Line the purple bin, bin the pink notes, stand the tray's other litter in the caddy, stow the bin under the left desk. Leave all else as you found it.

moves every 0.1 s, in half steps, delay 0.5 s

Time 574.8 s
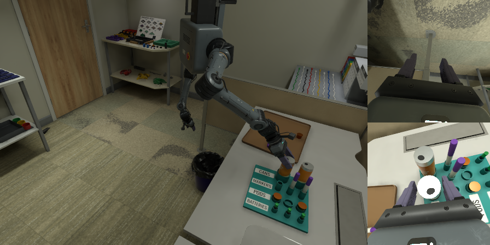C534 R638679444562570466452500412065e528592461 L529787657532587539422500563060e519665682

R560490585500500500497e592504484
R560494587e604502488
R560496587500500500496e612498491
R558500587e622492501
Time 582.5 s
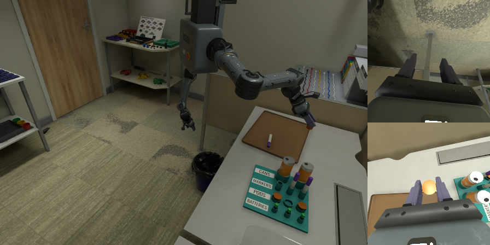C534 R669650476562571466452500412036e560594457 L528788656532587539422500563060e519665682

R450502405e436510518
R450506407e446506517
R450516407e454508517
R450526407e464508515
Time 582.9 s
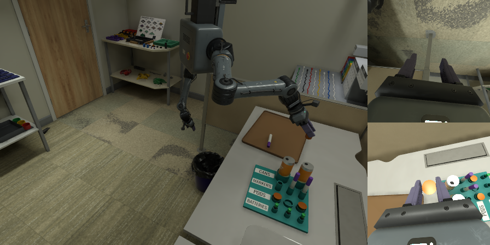C534 R657650454562571466452500412036e539599459 L528787657532587539422500563060e519665681

R454540413e476508511
R458554421e486512508
R464572437e492518508
R473588451e502526506
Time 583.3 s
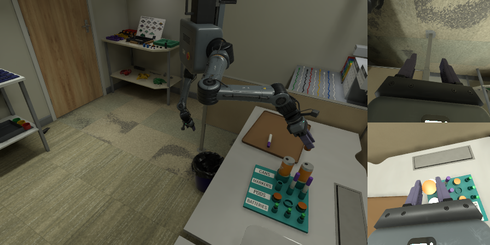C534 R647651436562571466452500412036e529600462 L529787657532587539422500563060e519665681

R481598464e510532506
R485602474e516538506
R490606480e522540505
R490602482e526542505
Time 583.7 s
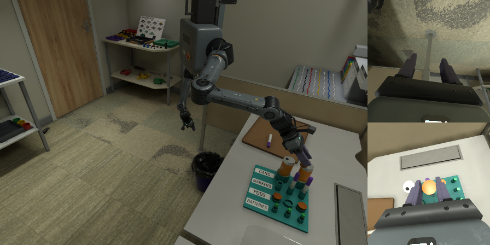C534 R636661415562571466452500412036e523604465 L529787657532587539422500563060e519665682

R494578488e522532505
R496552494e516522504
R500528498e510514502
R500512500
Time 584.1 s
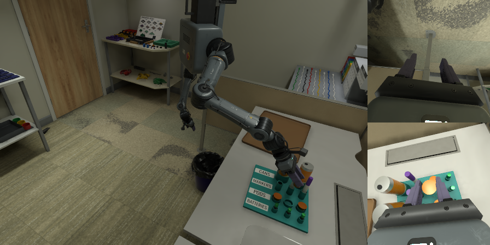C534 R631683407562571466452500412036e527612466 L529788656532587539422500563060e519665681

R500504500
hold
hold
hold
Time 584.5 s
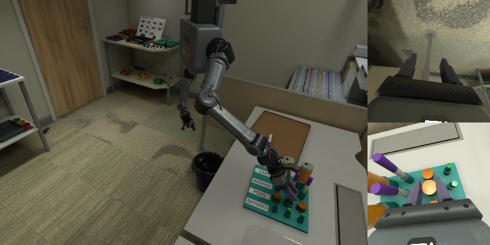C534 R630698405562571466452500412036e531617467 L529787657532587539422500563060e519665682

R502504502
R502508502
R502514502
R502520500
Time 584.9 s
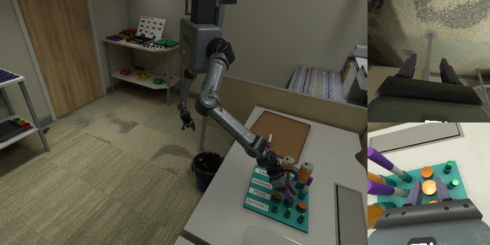C534 R630699405562571466452500412036e531617467 L529787657532587539422500563060e519666682

R500522500
R500518500
hold
hold
R500500500
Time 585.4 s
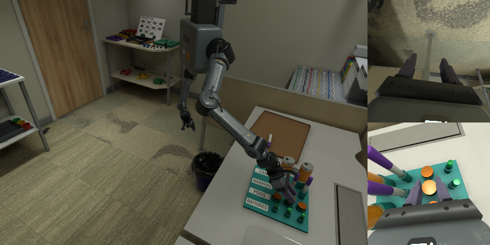C534 R631702405562571466452499412036e532619467 L529787657532587539422500563060e519666682

hold
R500500500500500500508
hold
hold
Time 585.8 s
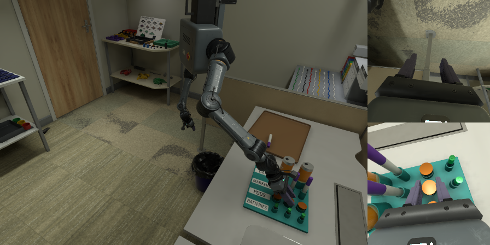C534 R631705405562571466452499412036e533620467 L529787657532587539422500563060e519666682

hold
R500494502502500500497
R500456506506506502500
R500414510510510504500e474462493
R500394514516514506500e478458491
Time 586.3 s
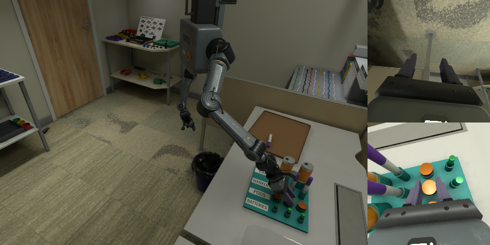C534 R631705405562571466452499412044e533620467 L529787657532587539422500563060e519666682

R500394518520520506500e486456488
R501394522522522507500e496458486
R501396526522522507500e508460484
R503400536524522507500e518464484
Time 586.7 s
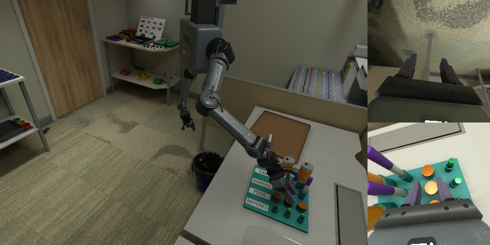C534 R631695407560573466448502414041e530615466 L529787657532587539422500563060e519665682

R503406550526524509500e526466483
R506418566526524509500
R510434580526526509500e532450481
R512452594526526511500e534428479
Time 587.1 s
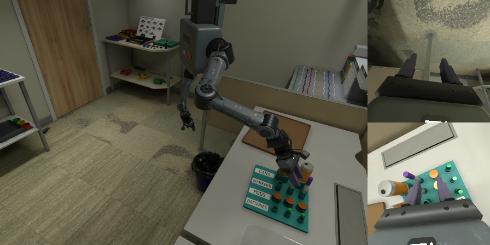C534 R631672411551580470436513425041e528606464 L528788657532587539422500563060e519666682

R514466604526524511500e538424481
R515480612526524509500e536432487 Le502500502
R515490616526524507500e536438491 Le498496496
R515496616524522507500e540442495
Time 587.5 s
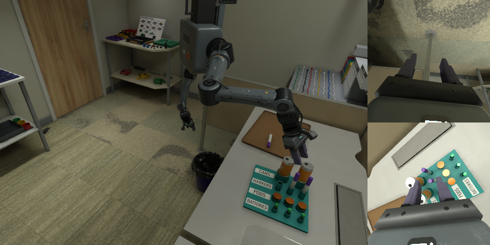C534 R632654425541588477422521441041e533598460 L529787657532587539422500563060e519665681

R515502614522520509500e544450495
R517500614522520507500e550454499
R517502616524520507500e550460501
R517504614524520507500e554468503
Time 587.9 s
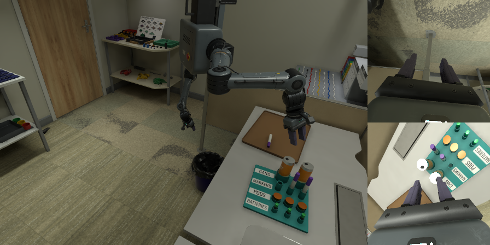C534 R635648448532594487412525461041e541583457 L529787657532587539422500563060e519665682

R515506614522522507500
R517514612524524507500
R517524610526524509500
R514536604526524509500
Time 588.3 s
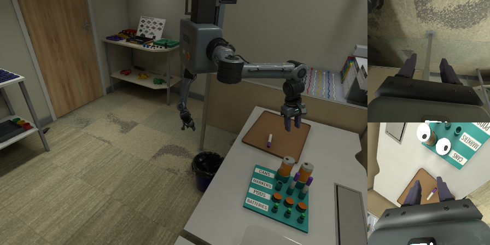C534 R639648473526597499405525479041e551573457 L529788657532587539422500563060e519665681

R514550596526524507500
R512568582526524507500
R508584568526524509500
R507594548524524507500
